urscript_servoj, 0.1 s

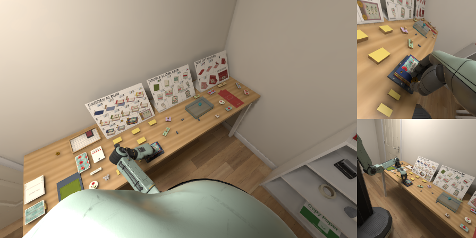R joints -80 9 89 -39 -101 91, 286 421 58, 2 0 -100, 95 -30 2, 15, tips 20 38 148, 31 72 150, 7 72 149, -13 51 68. Torso joints 754. Base. Head 33 52. Camera 93 41 928, 52 34 -79, 54 -84 0
servoj([-1.3937, 0.1605, 1.5546, -0.6738, -1.7543, 1.5873])
rq_move(222)
set_thumb([0.020, 0.038, 0.148])
set_index([0.031, 0.072, 0.150])
set_middle([0.007, 0.072, 0.149])
set_ring([-0.013, 0.051, 0.068])
set_torso([0.754])
set_base([0.000, 0.000, 0.0000])
set_head([0.5763, 0.9065])

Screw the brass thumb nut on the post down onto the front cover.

servoj([-1.3906, 0.2047, 1.4974, -0.6682, -1.8317, 1.6903])
rq_move(228)
set_thumb([0.020, 0.039, 0.148])
set_index([0.031, 0.073, 0.150])
set_middle([0.007, 0.073, 0.149])
set_base([0.000, 0.000, -0.0002])
